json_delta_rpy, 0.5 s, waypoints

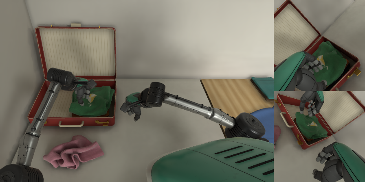R 566 86 145, 3 0 -100, 93 38 3, 22, tips 15 30 124, 21 65 125, 4 68 125, -13 68 121, -27 70 109. L 673 283 154, 1 0 -100, -94 34 -1, 29, tips 15 -25 124, 21 -69 125, 4 -69 126, -13 -70 122, -27 -71 109. Base. Camera -8 182 769, 75 -14 -65, -15 -99 4

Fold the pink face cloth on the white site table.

{"right": {"position": {"x": -68.6, "y": 133.2, "z": -69.5}, "rotation": {"roll": 0.5, "pitch": 1.5, "yaw": -20.3}, "grip": 0.27, "thumb": {"thumb_x": -0.4, "thumb_y": -3.0, "thumb_z": 0.6}, "index": {"index_x": 0.0, "index_y": 1.8, "index_z": 0.0}, "middle": {"middle_x": 0.0, "middle_y": -0.4, "middle_z": -0.1}, "ring": {"ring_x": 0.0, "ring_y": 0.4, "ring_z": 0.0}, "little": {"little_x": 0.4, "little_y": -0.1, "little_z": 0.0}}, "left": {"position": {"x": -83.3, "y": 61.0, "z": -50.5}, "rotation": {"roll": -0.1, "pitch": 0.0, "yaw": -1.6}, "thumb": {"thumb_x": 0.1, "thumb_y": 0.3, "thumb_z": 0.0}, "index": {"index_x": 0.0, "index_y": -0.1, "index_z": 0.0}, "middle": {"middle_x": 0.0, "middle_y": -0.1, "middle_z": 0.0}, "ring": {"ring_x": 0.0, "ring_y": -0.1, "ring_z": 0.0}, "little": {"little_x": 0.0, "little_y": -0.2, "little_z": 0.0}}, "base": {"forward": -0.2, "left": -0.3, "turn_left": 0.0}}
